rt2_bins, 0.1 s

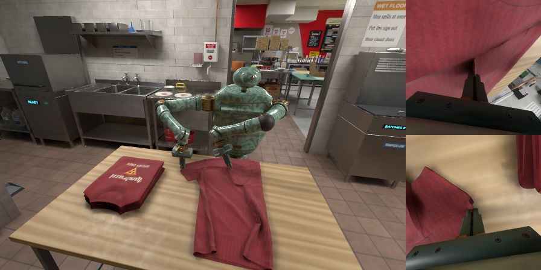R 468 -315 815, 8 1 -100, 1 -100 -1, 3. L 429 -39 838, 42 47 -77, 0 85 52, 3. Base. Camera 1337 -24 1467, -88 -17 -43, -20 98 2

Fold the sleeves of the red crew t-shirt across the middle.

0 128 128 128 128 128 128 253 128 128 127 129 127 128 212 128 128 128
